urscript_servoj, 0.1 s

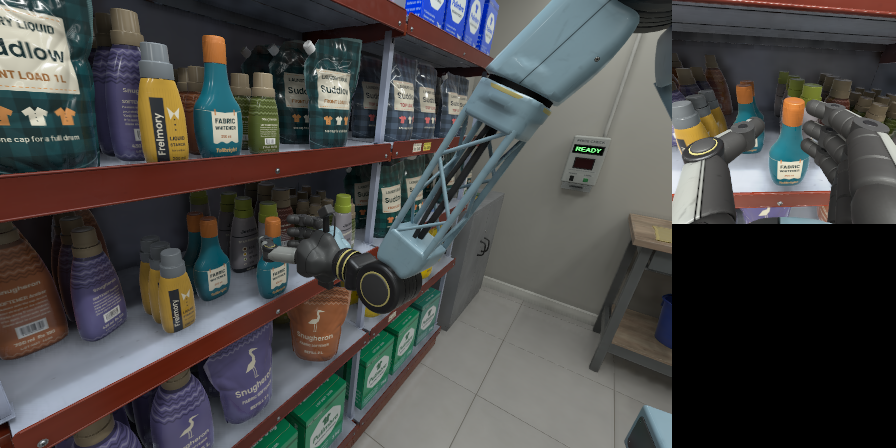R joints 8 28 4 130 11 -66 84, 815 -95 172, 97 -23 -4, -23 -97 0, 53, tips 0 -39 176, 30 37 178, 0 37 178, -30 37 178. Torso joints 543. Base. Camera 418 406 444, 44 -83 -35, -87 -49 6
servoj([0.1329, 0.4920, 0.0780, 2.2634, 0.1874, -1.1519, 1.4686])
rq_move(167)
set_thumb([0.000, -0.039, 0.176])
set_index([0.030, 0.037, 0.178])
set_middle([0.000, 0.037, 0.178])
set_ring([-0.030, 0.037, 0.178])
set_torso([0.543])
set_base([0.000, 0.000, 0.0000])

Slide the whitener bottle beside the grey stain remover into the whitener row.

servoj([0.1741, 0.5159, 0.0685, 2.2260, 0.0854, -1.1305, 1.5080])
set_index([0.030, 0.036, 0.178])
set_base([0.000, 0.000, -0.0001])
